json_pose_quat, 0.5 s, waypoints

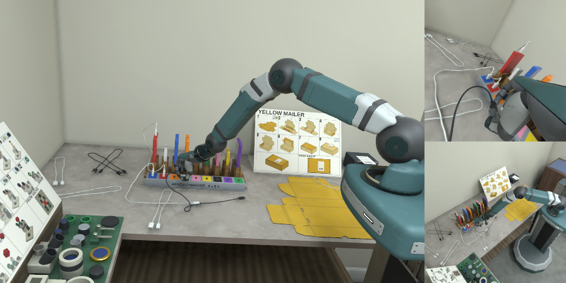R 570 -469 68, 20 4 -98, 53 -84 7, 4, tips 18 33 107, 19 59 109, 7 45 63. Base. Camera 570 745 707, -8 -93 -37, -99 5 10
{"arm": {"position": [0.570, -0.469, 0.068], "rotation": [0.008, 0.954, 0.280, 0.103], "gripper": 0.004, "thumb": [0.018, 0.033, 0.107], "index": [0.019, 0.059, 0.109], "middle": [0.007, 0.045, 0.063]}, "base": [0.000, 0.000, 0.000]}

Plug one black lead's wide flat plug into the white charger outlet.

{"arm": {"position": [0.569, -0.499, 0.068], "rotation": [0.008, 0.966, 0.142, 0.218], "gripper": 0.000, "thumb": [0.022, 0.059, 0.088], "index": [0.024, 0.033, 0.088], "middle": [0.007, 0.045, 0.062]}}
